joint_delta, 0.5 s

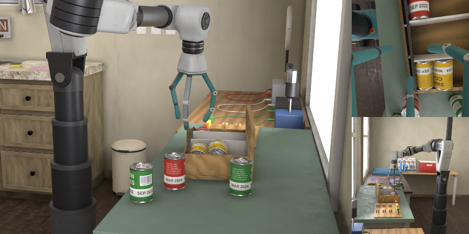R joints 66 58 -81 129 79 -81 103, 438 -167 138, -4 17 -99, 83 -54 -13, 78, tips 0 -45 199, 39 23 200, -40 23 200. Torso joints 497. Base. Camera 615 -1497 441, -16 96 -21, 99 16 1

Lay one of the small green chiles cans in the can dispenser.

R511566486526497465233501t500501500i500500500m500500500 B500500500
